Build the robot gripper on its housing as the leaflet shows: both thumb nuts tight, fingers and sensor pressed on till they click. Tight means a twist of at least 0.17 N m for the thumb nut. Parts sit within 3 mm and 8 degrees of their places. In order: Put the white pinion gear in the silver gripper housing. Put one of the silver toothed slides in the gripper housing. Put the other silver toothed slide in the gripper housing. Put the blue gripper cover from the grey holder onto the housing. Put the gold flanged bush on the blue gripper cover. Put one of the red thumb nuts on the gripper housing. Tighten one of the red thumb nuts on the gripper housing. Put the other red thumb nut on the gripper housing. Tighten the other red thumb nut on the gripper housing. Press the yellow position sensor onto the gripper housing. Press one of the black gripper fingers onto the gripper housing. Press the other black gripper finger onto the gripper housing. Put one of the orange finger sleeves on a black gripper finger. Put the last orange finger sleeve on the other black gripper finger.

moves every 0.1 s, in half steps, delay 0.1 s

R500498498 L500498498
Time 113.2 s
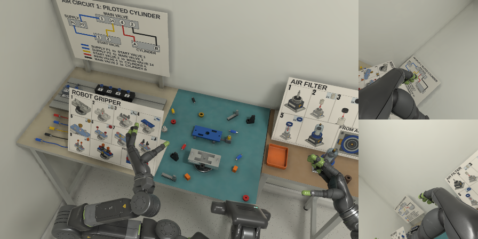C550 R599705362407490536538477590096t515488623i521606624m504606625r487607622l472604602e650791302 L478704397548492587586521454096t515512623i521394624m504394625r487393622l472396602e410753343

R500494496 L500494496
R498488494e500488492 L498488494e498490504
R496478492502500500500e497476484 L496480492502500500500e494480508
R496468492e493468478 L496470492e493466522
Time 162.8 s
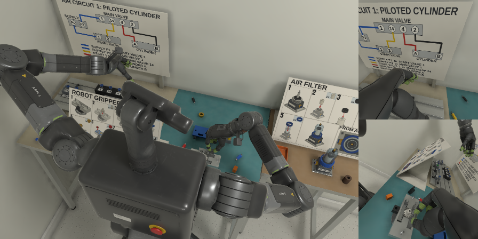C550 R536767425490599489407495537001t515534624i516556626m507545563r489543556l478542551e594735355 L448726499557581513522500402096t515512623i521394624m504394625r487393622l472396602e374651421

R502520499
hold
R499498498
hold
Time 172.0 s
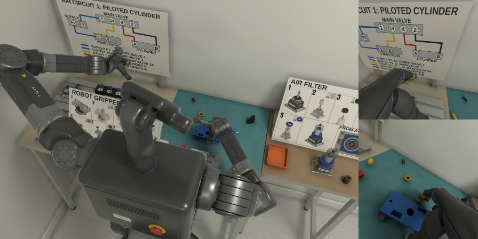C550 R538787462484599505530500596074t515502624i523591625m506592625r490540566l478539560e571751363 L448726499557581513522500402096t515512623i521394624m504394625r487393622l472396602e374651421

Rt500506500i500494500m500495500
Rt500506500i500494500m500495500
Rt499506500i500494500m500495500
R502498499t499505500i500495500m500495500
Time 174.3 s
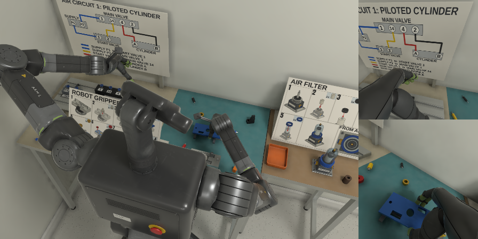C550 R539782462484599505530500596053t515513624i524581625m506582625r490542556l478541551e571750365 L448726499557581513522500402096t515512623i521394624m504394625r487393622l472396602e374651421

R500480493
R500464480501500502500
R496448458501500502500
R490442433501500504500
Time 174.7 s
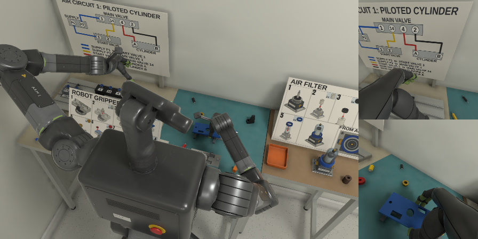C550 R538777460483598506530500596053t515513624i524581625m506582625r490543556l478541551e573749363 L448726499557581513522500402096t515512623i521394624m504394625r487393622l472396602e374651421

R486440411
R483446398501500504500
R483456390501500504500
R482470396
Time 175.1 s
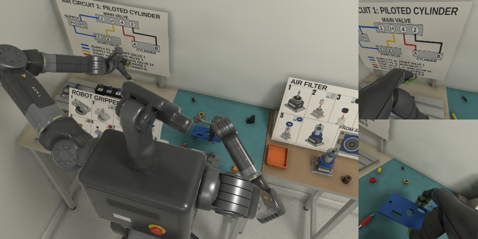C550 R535766442480598507530499595053t515513624i524581625m506582625r490543556l478541551e578750352 L448726499557581513522500402096t515512623i521394624m504394625r487393622l472396602e374651421

R485484406498498504500
R489504428498498504500e514496442
R494522452e510496447
R495530474500500503500e503498460
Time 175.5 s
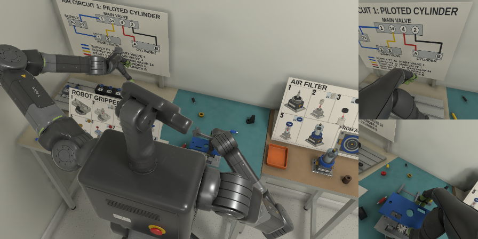C550 R533764424478597507529500596053t515513624i524581625m506582625r490543556l478541551e581750339 L448725498557581513522500402096t515512623i521394624m504394625r487393622l472396602e374651422

R498532487
R501524494
Rt503522497
hold
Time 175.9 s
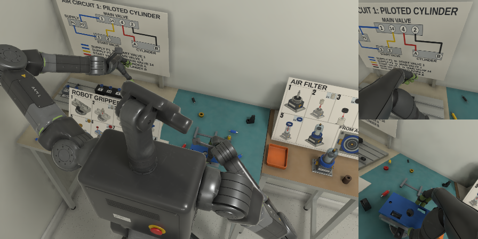C550 R533770422477597506529500596053t515513624i524581625m506582625r490543556l478541551e581750335 L448726498557581513522500402096t515512623i521394624m504394625r487393622l472396602e374651422

hold
hold
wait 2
R501498502
Rt501523496i500488499
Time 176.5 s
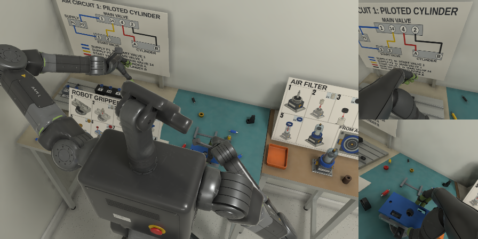C550 R533770422477597506529501596053t516513624i524581625m506581625r490543556l478541551e581750335 L448725498557581513522500402096t515512623i521394624m504394625r487393622l472396602e374651422

hold
hold
R500500497502498499500
R500502497
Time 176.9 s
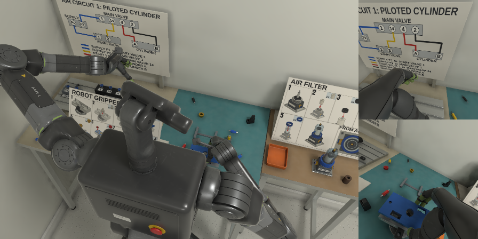C550 R533770422478597507529500596053t515513624i524581626m507581625r490543556l478541551e581750335 L448726498557581513522500402096t515512623i521394624m504394625r487393622l472396602e374651422

R500504497502498499500
R502504499
R502508499
R502510499
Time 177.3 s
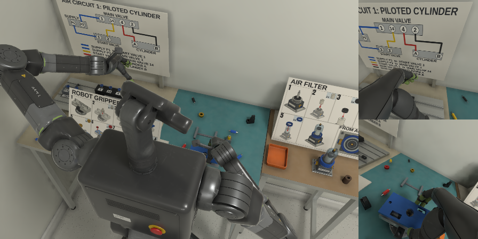C550 R533771422478597507528499596053t515513624i524581626m507581625r490543556l478541551e581750334 L448725498557581513522500402096t515512623i521394624m504394625r487393622l472396602e374651422

R502512499
R500512500
R502514499
R500514497
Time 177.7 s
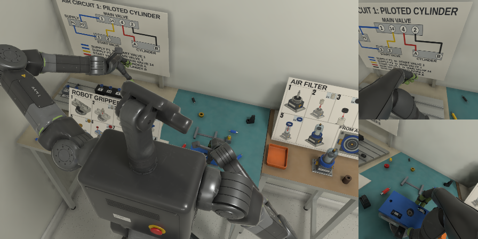C550 R533774422478597507528499596053t515513624i524581626m507581625r490543556l478541551e580750333 L448725498557581513522500402096t515512623i521394624m504394625r487393622l472396602e374651422

R500512497
hold
R500512497
hold
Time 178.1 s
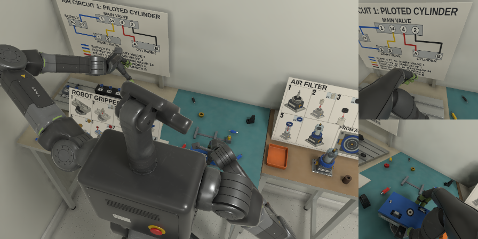C550 R533775422478597508528498596053t515513624i525581626m507581625r490543556l478541551e580750332 L448725498557581513522500402096t515512623i521394624m504394625r487393622l472396602e374651422

hold
R500506497
R500500497497502500500
R500496497
R499492498500502500500
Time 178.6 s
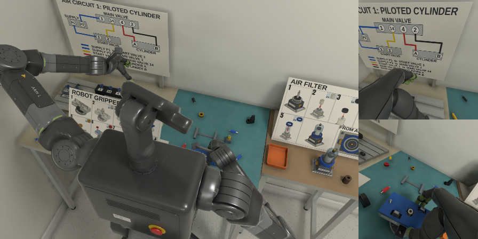C550 R533775422478597507529500596053t515513624i525581626m507581625r490543556l478541551e580751333 L448726499557581513522500402096t515512623i521394624m504394625r487393622l472396602e374651422

hold
R500498497
R500502497
R502504499
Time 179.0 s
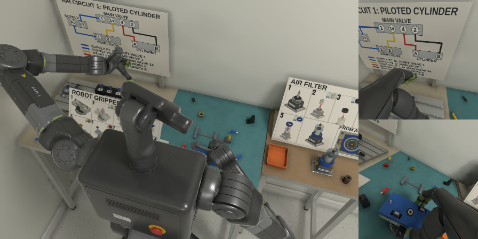C550 R533775422478597507530499596053t515513624i525581626m507582625r490543556l478541551e580751333 L448725498557581513522500402096t515512623i521394624m504394625r487393622l472396602e374651422

R502506499
R502504499
R502502499
R500502500
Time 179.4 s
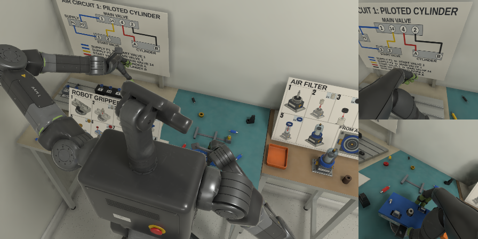C550 R533776422478597507530499596053t515513624i525581626m507581625r490543556l478541551e579751332 L448725498557581513522500402096t515512623i521394624m504394625r487393622l472396602e374651422

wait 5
R500498497
hold
hold
R500500497t502517498i499491499m499492499
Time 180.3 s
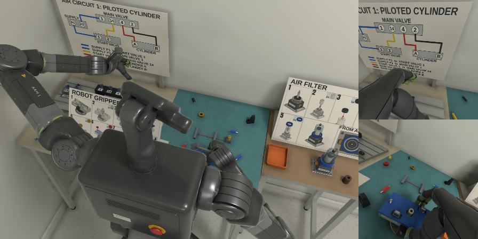C550 R532776422478597507530499596054t515513624i524582626m506582625r490543556l478541551e579751332 L448726498557581513522500402096t515512623i521394624m504394625r487393622l472396602e374651422

Rt501506500i500497500m500497500
Rt500499500i500501500m500501500
Rt500499500i500501500m500501500
Rt500498500i500501500m500501500
Rt500498500i500502500m500502500
Rt500494500i500505500m500505500r500499501l500499501
Rt500492500i499508500m500508500r500497503l501497503
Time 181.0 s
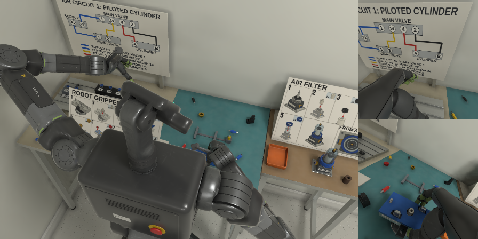C550 R532776422478597507530500596062t515509624i525586626m506586626r490542556l478541551e579751332 L448725498557581513522500402096t515512623i521394624m504394625r487393622l472396602e374651422

Rt500494500i499505500m500505500r500498506l501498505
hold
Rm500499500r500500503
Rr500500502l500501503
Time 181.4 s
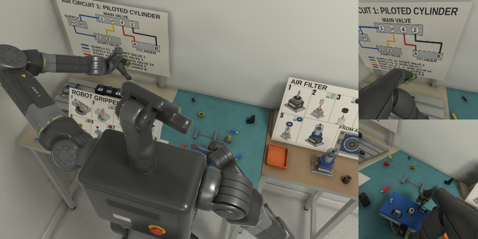C550 R532776422478597507530499596072t515503624i524591626m506591626r490540562l479539556e579751332 L448725498557581513522500402096t515512623i521394624m504394625r487393622l472396602e374651422

Rr500500502
R502496499r500500502l500500503
R502494499r500500502
R504488499r500500502
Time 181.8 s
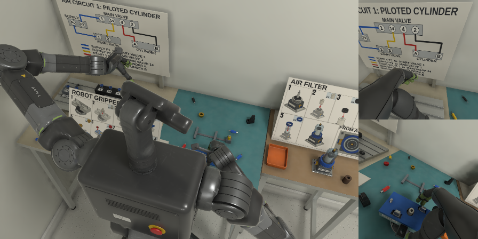C550 R532776422478597507530499596072t515503624i524591626m506590626r490540564l478539559e579751332 L448725498557581513522500402096t515512623i521394624m504394625r487393622l472396602e374651422

R504482499
R506472498
R506464498
R506466498
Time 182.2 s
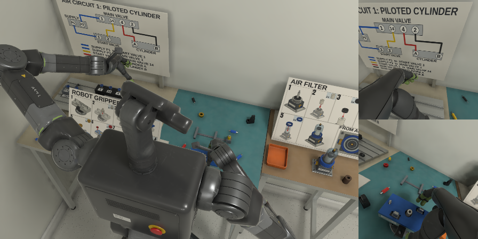C550 R533772422478597507530499596072t515503624i524591626m506590626r490540566l478539559e580750334 L448725498557581513522500402096t515512623i521394624m504394625r487393622l472396602e374651422

R503476498
R503486498
hold
hold
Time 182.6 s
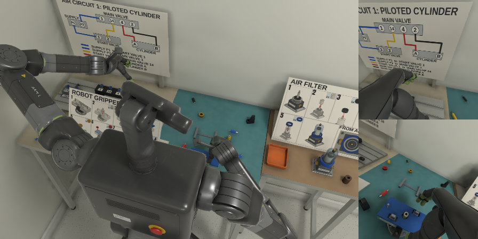C550 R534768421478597507530499596072t515503624i524591626m506590626r490540566l478539559e581750335 L448725498557581513522500402096t515512623i521394624m504394625r487393622l472396602e374651422

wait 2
Rt500497500i498504500m499487497
Rt500491500i495510500m498465481
Rt500487499i493513498m499458462
Rt500489499i494509498m501470458
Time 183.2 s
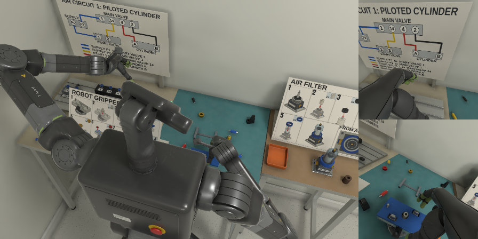C550 R534768421478597507530499596070t515497625i520599626m505564614r490540566l478539559e581750335 L448725498557581513522500402096t515512623i521394624m504394625r487393622l472396602e374651422

hold
hold
Rm500499494
Rt500499500
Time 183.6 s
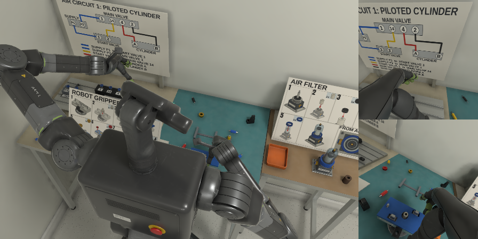C550 R534768421478597507530499596070t515489623i516605624m506543578r490540566l478539559e581750335 L448725498557581513522500402096t515512623i521394624m504394625r487393622l472396602e374651422

R501494502t500509501i499495501m500500497
R501486504501500502500t500515501i499489501
R506478521502502506500i499488501
R510476547503502510500i500488500
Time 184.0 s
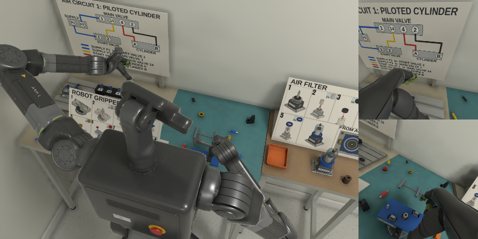C550 R534766422478597508529499596057t515498624i515596625m506543575r490540566l478539559e581750337 L448725498557581513522500402096t515512623i521394624m504394625r487393622l472396602e374651422

R515482581504504515500i500488500
R519492606507504520500t500502498i500488500e492500566
R523506620508504521500t500508500i500488500e488500567
R523516625510506523500t500512500i500495500e479500566
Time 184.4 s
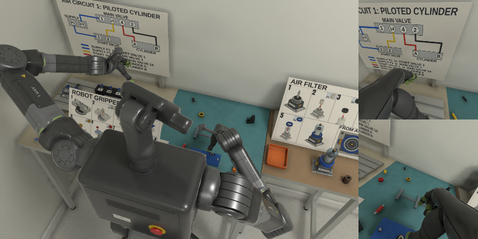C550 R536763440467594511532500595042t515505624i515581625m506543575r490540566l478539559e579750349 L448726498557581513522500402096t515512623i521394624m504394625r487393622l472396602e374651421

R522526626510506523500t500511500i500495500
R521534622511506522500t500510500i500496500
R519544618511506522500t500502500i501493500m500500499
R516552615511506522500t500499500i500498500m500501500
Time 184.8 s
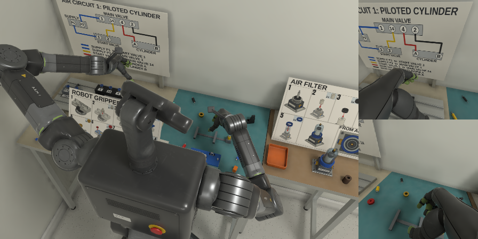C550 R538769466453587517535501594025t515518625i515575625m506543574r490540566l478539559e572750363 L448726499557581513522500402096t515512623i521394624m504394625r487393622l472396602e374651422

R507552600510506517500t500499500i500499500
R496550578509506516500t500509499i500493499m500500499r500500499l500500499
R487542552507504512500t500502500i500501500m500499500r500500501l501500500
R484530529506504508500t500501500i500502500m500500501r500500501
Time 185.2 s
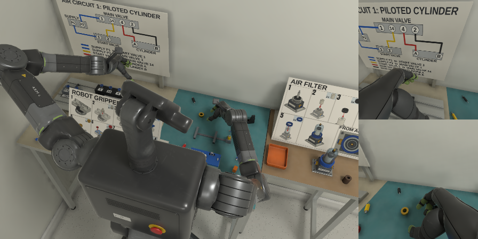C550 R538779486442579523538501593020t515521624i515570625m506544574r490540565l478539559e565748374 L448726499557581513522500402096t515512623i521394624m504394625r487393622l472396602e374651421

R487516512m500500501l500500501
R494508502
hold
hold
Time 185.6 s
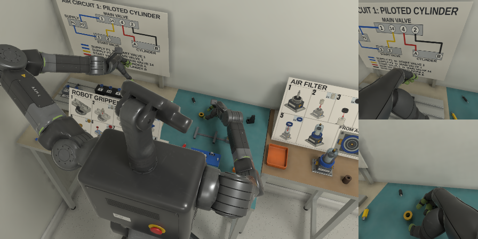C550 R535782489441577525539500592023t515520624i515573625m506543574r490540566l479539560e562748375 L448726499557581513522500402096t515512623i521394624m504394625r487393622l472396602e374651421

hold
R495504504501500502500
R487512510
R481518514
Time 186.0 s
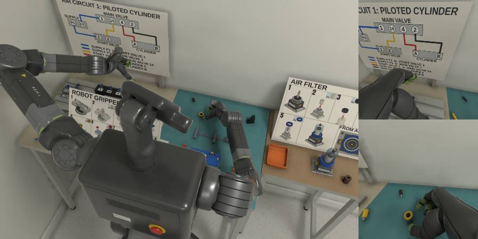C550 R534784490441576525539500592023t515520624i515573625m506543574r490540566l478539560e561748376 L448726499557581513522500402096t515512623i521394624m504394625r487393622l472396602e374651421

R480518513
R481516512
R486512508
R491508504
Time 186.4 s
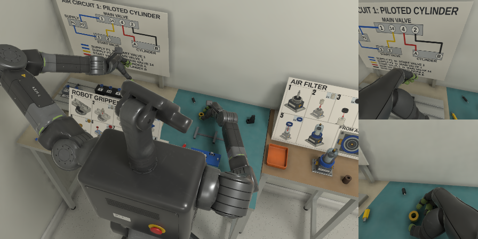C550 R530788492441576525539500592023t515520624i515573625m506543574r490540566l478539560e557748379 L448726499557581513522500402096t515512623i521394624m504394625r487393622l472396602e374651421

R496504501t500504500i500498500
Rt500506500i500495500
hold
Rt500505500i500495500
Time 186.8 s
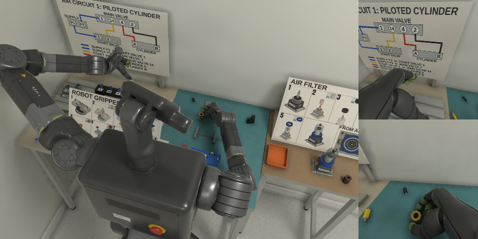C550 R529789493441576525539500592016t515525624i515570625m506543574r490540566l478539560e557748380 L448726499557581513522500402096t515512623i521394624m504394625r487393622l472396602e374651421

Rt500504500i500495500
Rt500504500i500495500
Rt500504500i500495500
Rt500502499i500497499
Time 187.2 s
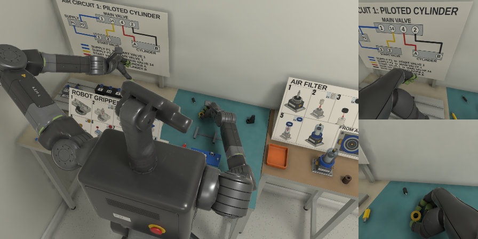C550 R529788493441576525539500592011t515528625i515566626m506543574r490540566l478539560e557748380 L448726499557581513522500402096t515512623i521394624m504394625r487393622l472396602e374651421

Rt501506498i501494498m500500498r500500498l501500498
Rt501509497i501491497m500500497r500500497
Rm500500497l501500497
R500492497m500500497r500500497
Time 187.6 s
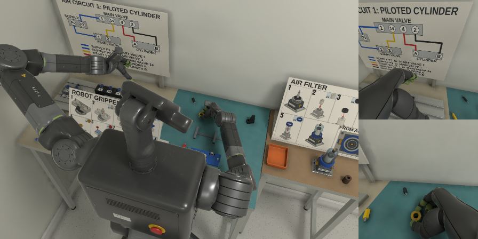C550 R529789493441576525539500592010t515529624i515565625m506543571r491540564l479539557e557748380 L448726499557581513522500402096t515512623i521394624m504394625r487393622l472396602e374651421

R500486497m500500497r500500497l500500497
R502480499m500500497r500500497
R502478499m500500497r500500497l500500498
R502474499m500500497r500500497l500501498
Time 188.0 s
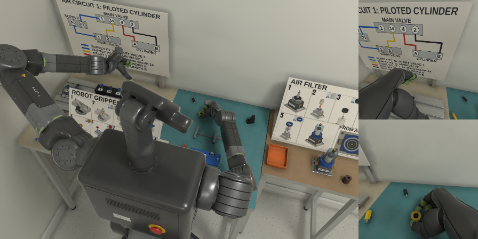C550 R529786493441576525539500592010t515529624i515565625m506544568r491540560l479539555e557748379 L448726499557581513522500402096t515512623i521394624m504394625r487393622l472396602e374651421

R500476497
R500484497m500500497r499501498l500501498
R500492497
hold
